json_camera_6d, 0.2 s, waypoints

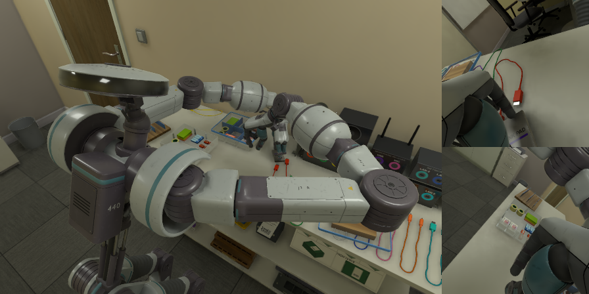R 143 -9 1137, 5 76 65, -82 -34 46, 2, tips 21 42 153, 24 74 155, 9 54 93. L 286 26 1351, 5 76 65, -6 -64 76, 38, tips 21 -18 153, 21 -98 155, 9 -55 93. Base. Camera 943, -5 -76 -65
{"right": {"position": [0.143, -0.009, 1.137], "rotation": [-0.567, 0.561, -0.603, -0.822, -0.339, 0.457], "gripper": 0.002, "thumb": [0.021, 0.042, 0.153], "index": [0.024, 0.074, 0.155], "middle": [0.009, 0.054, 0.093]}, "left": {"position": [0.286, 0.026, 1.351], "rotation": [-0.997, 0.072, -0.015, -0.058, -0.644, 0.763], "gripper": 0.038, "thumb": [0.021, -0.018, 0.153], "index": [0.021, -0.098, 0.155], "middle": [0.009, -0.055, 0.093]}, "base": [0.000, 0.000, 0.000]}

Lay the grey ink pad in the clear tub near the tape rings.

{"right": {"position": [0.144, -0.009, 1.137], "rotation": [-0.568, 0.561, -0.603, -0.822, -0.340, 0.457], "gripper": 0.002, "thumb": [0.021, 0.041, 0.153], "index": [0.024, 0.075, 0.155], "middle": [0.009, 0.054, 0.093]}, "left": {"position": [0.286, 0.027, 1.352], "rotation": [-0.997, 0.072, -0.016, -0.058, -0.644, 0.763], "gripper": 0.022, "thumb": [0.022, -0.023, 0.153], "index": [0.022, -0.092, 0.154], "middle": [0.009, -0.055, 0.092]}, "base": [0.000, 0.000, 0.000]}
